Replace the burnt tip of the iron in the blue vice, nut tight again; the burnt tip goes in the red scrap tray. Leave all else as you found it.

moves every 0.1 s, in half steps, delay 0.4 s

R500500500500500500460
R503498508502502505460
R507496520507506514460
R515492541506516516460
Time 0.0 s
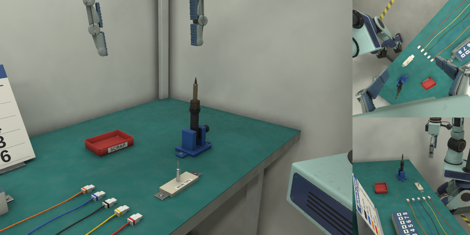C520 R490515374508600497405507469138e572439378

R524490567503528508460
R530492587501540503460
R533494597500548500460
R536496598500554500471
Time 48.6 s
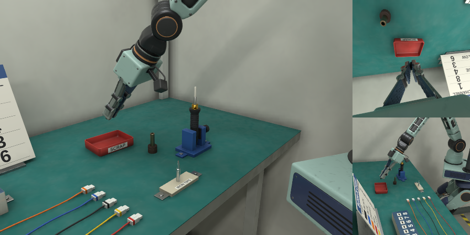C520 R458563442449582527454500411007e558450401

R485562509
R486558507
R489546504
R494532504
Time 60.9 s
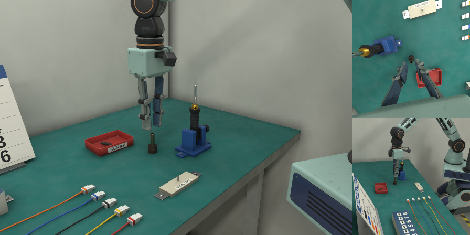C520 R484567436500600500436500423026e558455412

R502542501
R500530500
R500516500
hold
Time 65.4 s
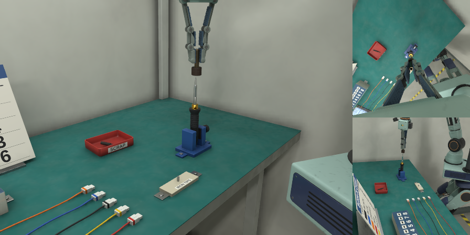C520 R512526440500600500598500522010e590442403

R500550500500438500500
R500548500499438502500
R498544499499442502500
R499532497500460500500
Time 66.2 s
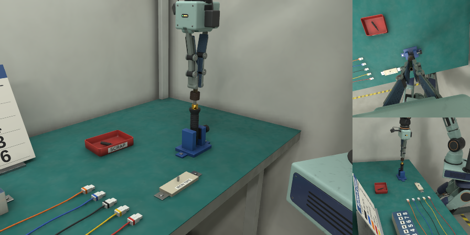C520 R511544440500600500558500582010e593448416

R499504497
hold
hold
R501502498500500500523
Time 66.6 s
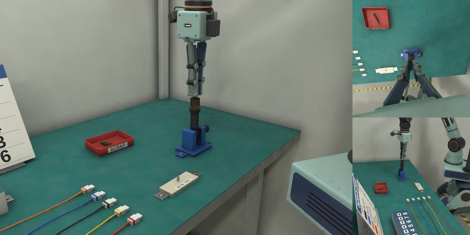C520 R511547440500600500552500585010e593449418

hold
hold
hold
hold
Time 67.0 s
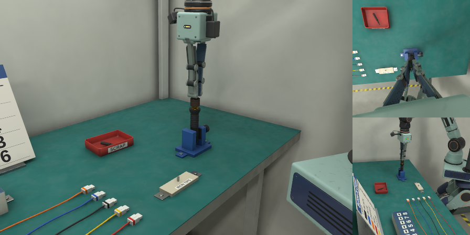C520 R511547440500600500552500585010e592449418

hold
R500506500
R498516499
R498524499
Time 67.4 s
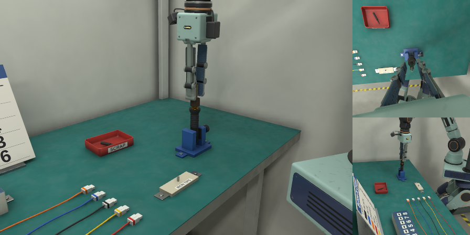C520 R512548440500600500552500585033e592449418

R501526498
R501520498
R500510500
hold
hold
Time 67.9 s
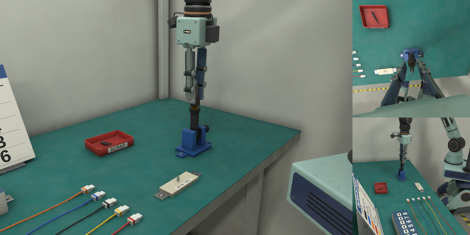C520 R511551440500600500552500585033e592450419

R500500500500500500467
hold
hold
hold
hold
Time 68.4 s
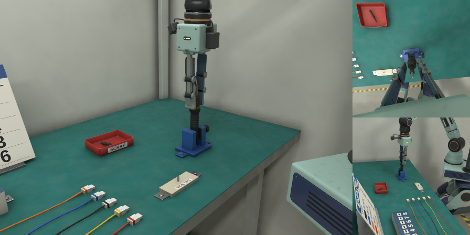C520 R512554440500600500552500585033e591451420

hold
R497498497498504499500
R497498497498530499500
R497498497499560502500
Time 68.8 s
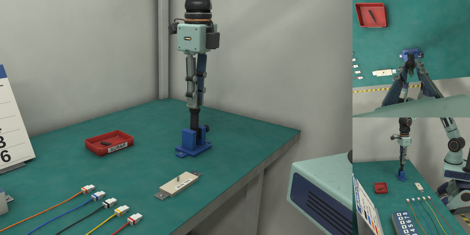C520 R512554440500600501552499585024e591451420

R497500497499586502500
R497500497499602502500
R498500495499610502500
R497500497499610502500
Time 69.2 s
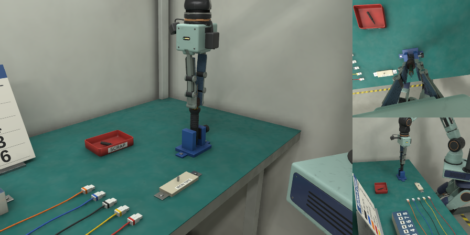C520 R512554440501600500560500580023e591450420

R499500497499608502500
R500500496501612503500
R500500496502612501500
R500500496499612502500
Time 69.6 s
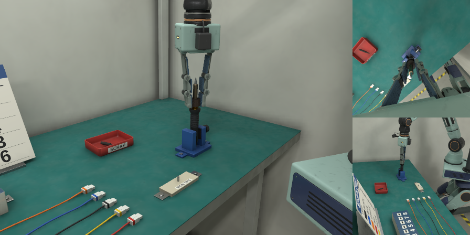C520 R512554440500600500598500519023e586446412

R500500496499612502500
R500500496500610500500
R500500496502610501500
R502500496501610503500
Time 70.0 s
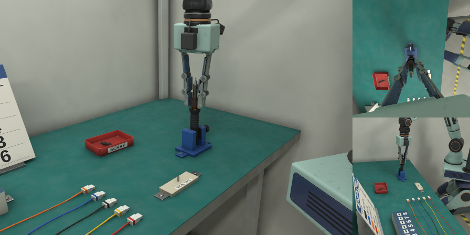C520 R511554440500600500574500433023e582444405

R502500496501612503500
R500500496500610500500
R500500496500612500500
R500500496500612500500
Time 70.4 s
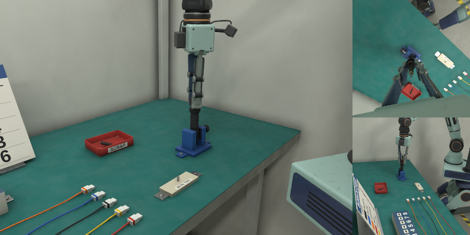C520 R511554440500600500499500400023e579443401

R500500496500612500500
R501500494500612500500
R501500494500610500500e499498493
R500500496500612500500
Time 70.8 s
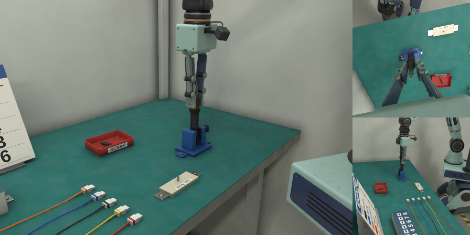C520 R511554440500600500433500426023e577442399

R500500496499610502500
R500500496501610503500
R500500496502608501500
R500500496499612502500
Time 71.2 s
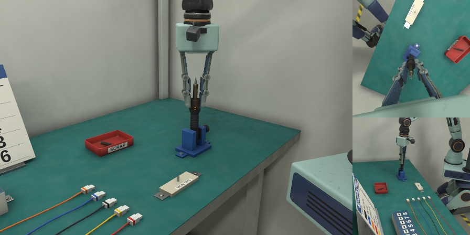C520 R511554440500600500401500511023e575442397

R500500496501610503500
R498500495502612501500
R498500495502612501500
R499500497501604503500
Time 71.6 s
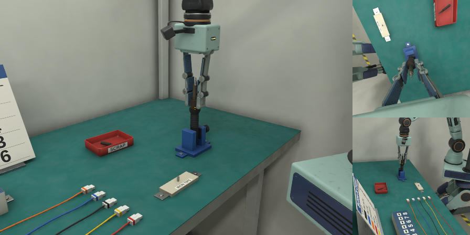C520 R511554440501600500441500580023e574442395

R499500497502576501500
R499500497502544501500
R499500497500528500500
R499502497500526500500e483500480
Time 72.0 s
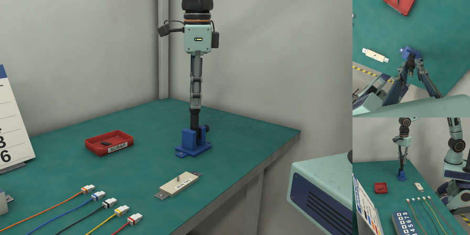C520 R511554440500600500510500600023e573442393

R500502496500526500500e468502462
R499500497500520500500e467502464
R499500497500510500500
hold
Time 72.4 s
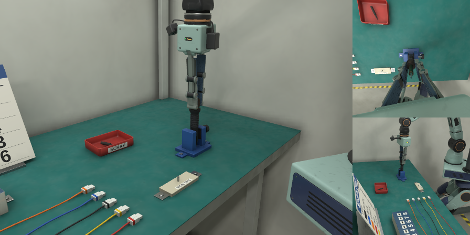C520 R511554440500600500551500586023e571442391

hold
R499500497500500500510
hold
hold
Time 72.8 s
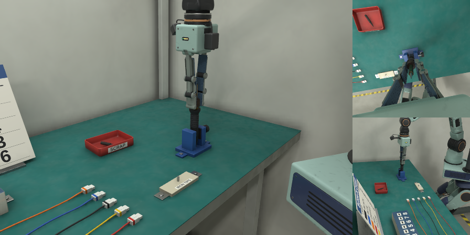C520 R511554440500600500561500579023e567442386

hold
R502500501500486500500
R500500500500458500500
R500500500500430500500
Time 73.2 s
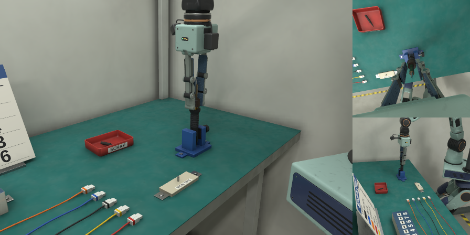C520 R511554440500600500561500579033e567442386

R500500500498408499500
R500500500499394497500
R500500500500390500500
R500500500500392500500
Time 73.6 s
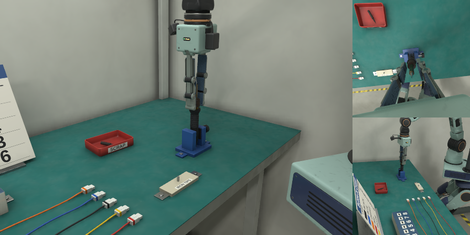C520 R511554440500600500549500587033e567442386

R500500500500390500500
R500500500498390499500
R500500500498390499500
R500500500500390500500
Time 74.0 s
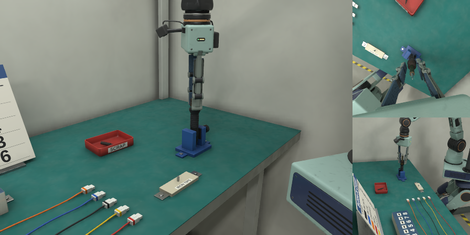C520 R511554440500600500466500594033e569442389

R500500500500392500500
R500500500500392500500
R500500500500390500500
R500500500501388498500
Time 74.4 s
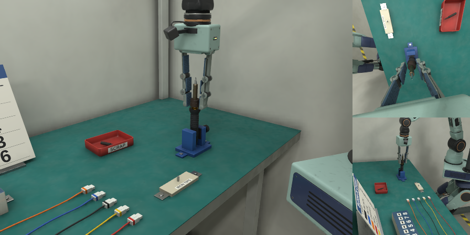C520 R511554440500600500407500537033e571441390

R500500500499390497500
R500500500498390499500
R500500500500388500500
R500500500500390500500
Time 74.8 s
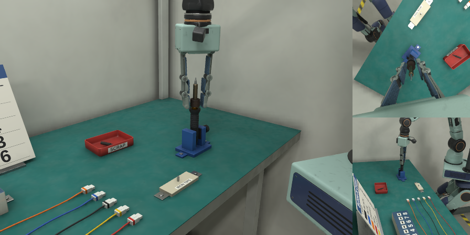C520 R511554440499600500406500466033e572441392

R500500500501390498500
R500500500501390498500
R501500498498390499500
R501500498498390499500
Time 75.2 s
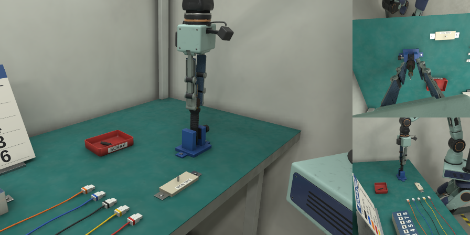C520 R511554440500600500472500404033e574442394

R500500500500390500500
R500500500500390500500
R500500500501390498500
R500500500501392498500
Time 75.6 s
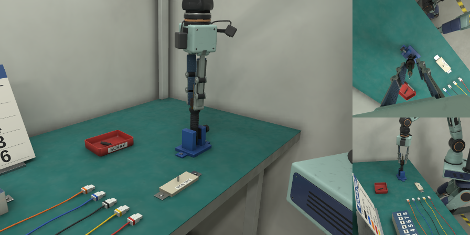C520 R511554440500600500543500410033e575442395

R500500500498392499500e504502506
R500500500498392499500
R500500500500390500500
R500500500500402500500
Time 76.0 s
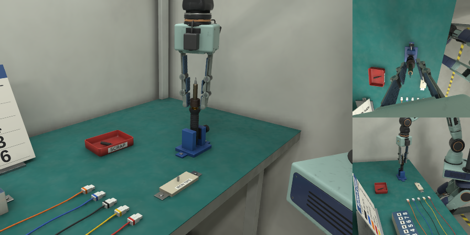C520 R511554440500600500596500472033e576442397

R500500500500434500500
R498500499500454500500
R500502500500464500500e519508528
R500500500500474500500e528510540
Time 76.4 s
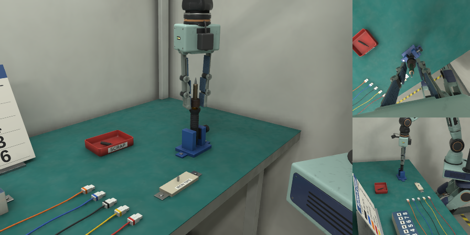C520 R512554440500600500580500559033e578442400

R501498503500488500500
hold
hold
hold
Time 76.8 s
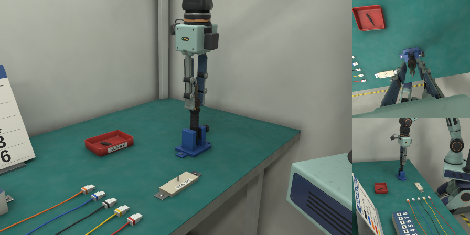C520 R511554439500600500557500582033e580443402

R500500500500500500467
hold
hold
hold
hold
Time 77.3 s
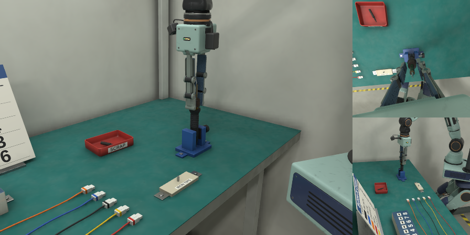C520 R511554440500600500552500585033e582444405

hold
R498500495499516502500
R498500495499546502500
R497500497499574502500
